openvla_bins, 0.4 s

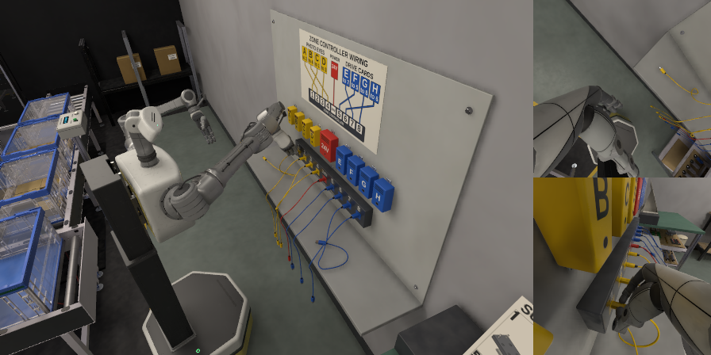R 148 -126 1676, 51 53 67, 32 61 -72, 1, tips 18 38 122, 19 61 124, 7 48 68, -12 47 60. L -313 -234 1791, 37 80 -48, -22 -42 -88, 104, tips 9 10 133, 25 -112 135, 6 -113 135, -11 -113 131. Base. Camera 1856, -10 -79 -60

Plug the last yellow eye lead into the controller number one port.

125 127 127 128 128 128 15 128 125 128 127 132 128 128 128 128 128 128 128 128 128 128 128 128 128 255 128 128 128 128 128 128 128 128 128 128 128 128 128 128 128
